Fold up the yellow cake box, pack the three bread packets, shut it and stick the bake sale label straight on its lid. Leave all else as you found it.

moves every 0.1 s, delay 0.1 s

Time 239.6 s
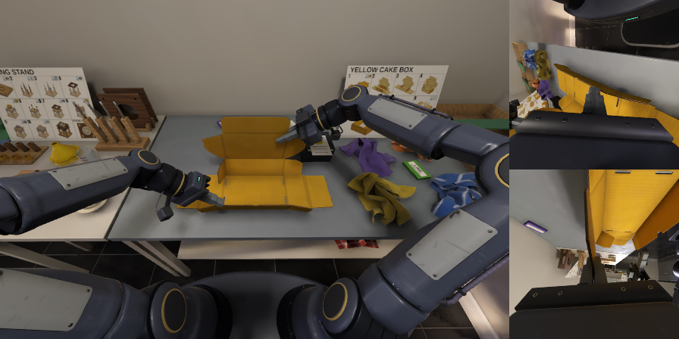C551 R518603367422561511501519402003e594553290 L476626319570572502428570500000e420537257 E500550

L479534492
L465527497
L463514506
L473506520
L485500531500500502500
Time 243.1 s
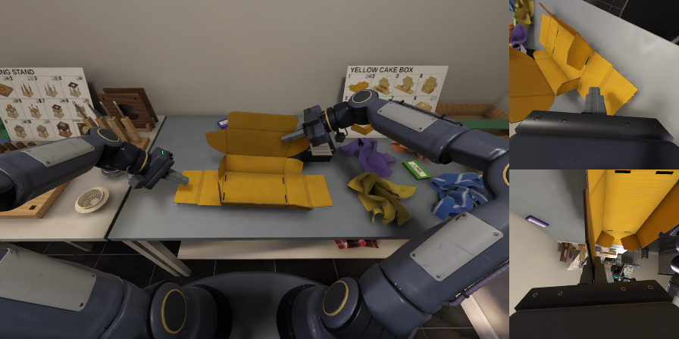C551 R523601368416553512499521402003e598555289 L444623339560578518432562460000e419538262 E500550

R517503499498500510500 L451515498498486491500
R512504498497501507500 L469529499498491495500
L490541499
L513531499
L525509498500499500500
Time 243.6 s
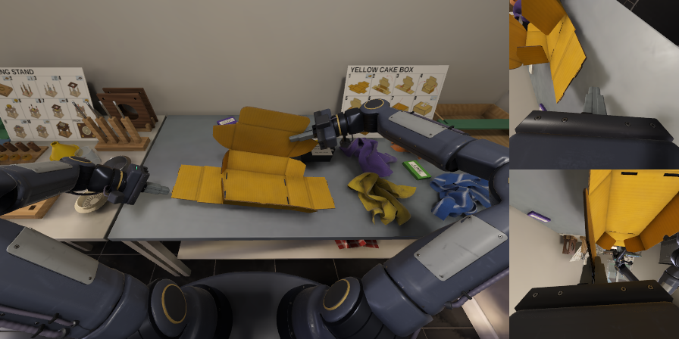C551 R528602368411543512497520402003e603559287 L428637338564572526446567448000e414541269 E500550

R499500498499500500500 L524485496498495498500
R497501498499500499500 L516473493496491497520
R494501499500500498500 L510473491494488496500
R492500499500500497500 L512478489493487494540
R490500500500501495500 L518485489493487493500
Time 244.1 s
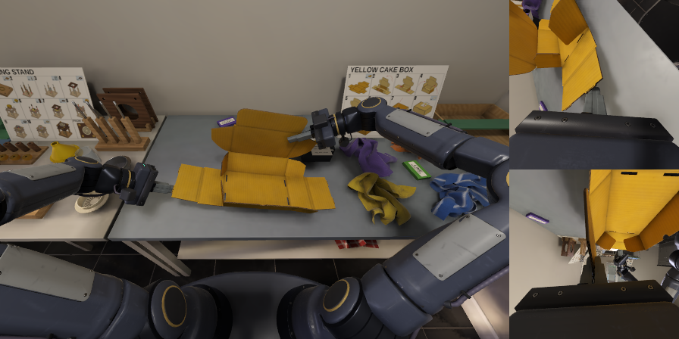C551 R526602367412547511498519402003e602558288 L437628336564571531457565437000e418538261 E500550

R489500500500501494500 L523490489494487493540
R488500500501501494500 L529495488494486493540
R487500499501501494500 L532500487494486493540
R487501499501501495500 L535506486494487492534
R488501499501501496500 L535509487494487491532
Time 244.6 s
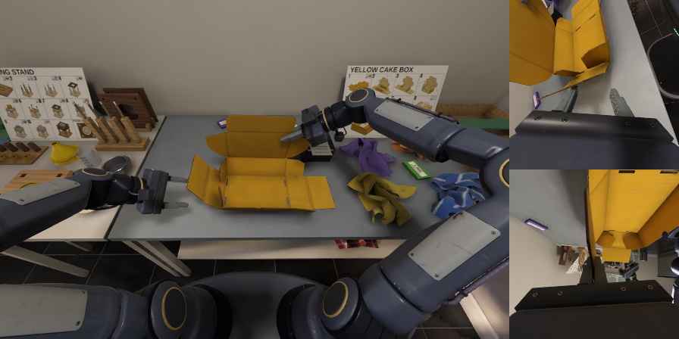C551 R521603367419558511500519402003e596555289 L451626330564567539483561422068e422536249 E500550

R492500500501500498500 L536508488494487491500
L535504491495488492500
R500500500500501501500 L533500499496492494500
R500499499 L528498510498496497500
L517498524
